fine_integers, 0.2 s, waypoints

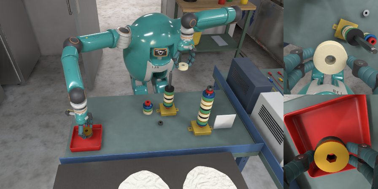R 477 -556 74, -1 0 -100, -89 47 0, 48, tips 0 -33 145, 12 31 147, -12 33 147. L 398 3 300, 0 0 -100, 2 -100 0, 48, tips 0 33 145, 12 -32 146, -12 -32 147. Base. Camera 1254 -534 913, -73 26 -64, 34 94 -1
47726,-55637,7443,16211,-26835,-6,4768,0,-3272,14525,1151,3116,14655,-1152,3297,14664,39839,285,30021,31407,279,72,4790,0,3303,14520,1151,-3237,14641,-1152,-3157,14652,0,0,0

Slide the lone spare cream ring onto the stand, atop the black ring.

47720,-55593,7472,16208,-26830,-1,3271,0,-2123,14259,1152,2323,14525,-1152,2325,14478,38858,-2982,31841,31397,270,63,3301,0,2230,14277,1152,-2366,14493,-1151,-2341,14526,1,1,0
